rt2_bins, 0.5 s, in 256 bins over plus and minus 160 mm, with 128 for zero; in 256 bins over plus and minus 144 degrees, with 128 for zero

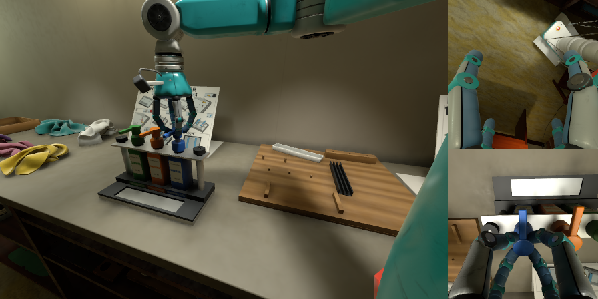R 510 -280 993, 0 0 -100, 93 -36 0, 21, tips 0 -17 123, 17 0 123, 0 17 123, -17 0 123. L 347 300 1217, 0 0 -100, 0 -100 0, 126, tips 0 73 123, 73 0 123, 0 -73 123, -73 0 123. Base. Head -46 23. Camera 141 -66 1115, 64 -66 -39, -72 -70 0

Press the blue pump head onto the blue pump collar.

0 128 129 125 128 128 128 243 128 127 128 129 128 129 129 129 129 128 128 128 128 128 128 128 128 128 0 128 128 128 128 128 128 128 128 128 128 128 128 128 128 128 128 128
